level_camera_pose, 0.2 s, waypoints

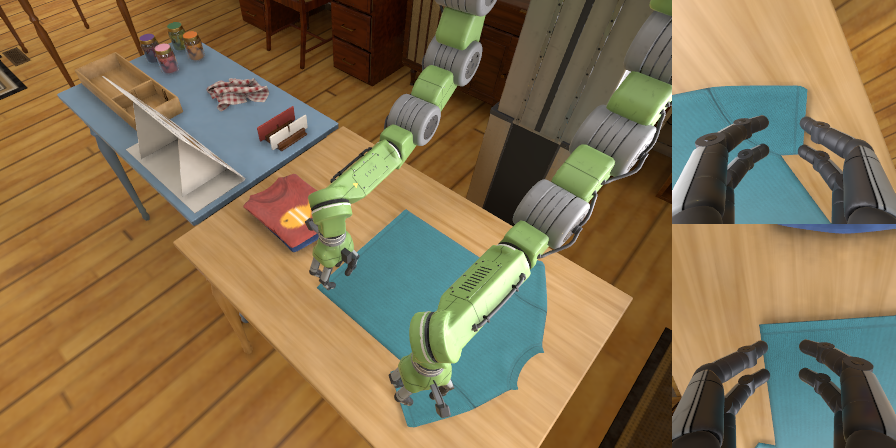R -34 906 576, 0 100 0, 73 0 68, 34, tips 18 -25 147, 18 25 146, -18 25 146, -18 -25 146. L 137 906 295, 0 100 0, -98 0 -22, 34, tips 18 25 147, 18 -25 147, -18 -25 147, -18 25 147. Base. Camera 972, -3 78 63, 100 4 0
R492727394500600500573500568034t500500500i500500500m500500500r500500500 L534726324500600500402500478034t500500500i500500500m500500500r500500500 B500500500

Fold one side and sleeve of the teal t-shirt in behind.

R491728394500600500571500571034t500501499 L534728323499600500403499476034
